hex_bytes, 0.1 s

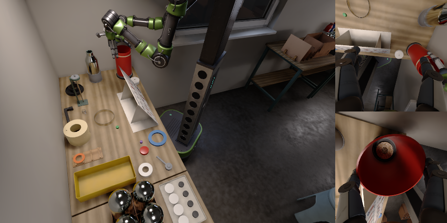R -290 799 1350, 14 98 12, 73 -19 65, 126, tips 0 -76 145, 12 78 145, -12 77 145. L -298 652 1095, 0 100 0, -43 0 90, 126, tips 0 75 145, 12 -74 147, -12 -74 147. Base. Camera 1041, 8 74 67, 99 -11 0

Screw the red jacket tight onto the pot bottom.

8097F780181B7C497F095800800800800800800800800800800800800800800800000800800800800800800800800800800800800
